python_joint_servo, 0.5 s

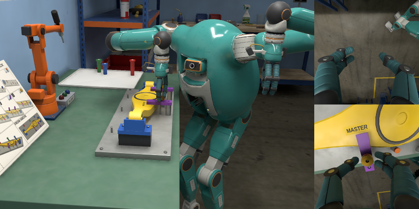R joints 108 32 -65 109 91 -99 -117, 380 39 904, -1 -1 -100, -80 -60 1, 37, tips 0 -27 146, 12 27 147, -12 27 147. L joints 117 131 -75 122 -65 102 -119, 296 464 1034, 0 -1 -100, -76 -65 1, 59, tips 0 39 145, 12 -38 147, -12 -38 147. Torso joints 402. Base. Camera 1238 979 1330, -63 -70 -34, -75 66 3
right.servo_j([1.888, 0.553, -1.138, 1.898, 1.580, -1.724, -2.035])
right.gripper.move(0.037)
right.move_thumb(0.000, -0.027, 0.146)
right.move_index(0.012, 0.027, 0.147)
right.move_middle(-0.012, 0.027, 0.147)
left.servo_j([2.050, 2.281, -1.312, 2.121, -1.138, 1.776, -2.079])
left.gripper.move(0.059)
left.move_thumb(0.000, 0.039, 0.145)
left.move_index(0.012, -0.038, 0.147)
left.move_middle(-0.012, -0.038, 0.147)
torso.move(0.402)
base.move(0.000, 0.000, 0.000)

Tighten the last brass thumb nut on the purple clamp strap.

right.servo_j([1.891, 0.548, -1.140, 1.899, 1.578, -1.720, -2.931])
left.gripper.move(0.061)
left.move_thumb(0.000, 0.040, 0.145)
left.move_index(0.012, -0.039, 0.147)
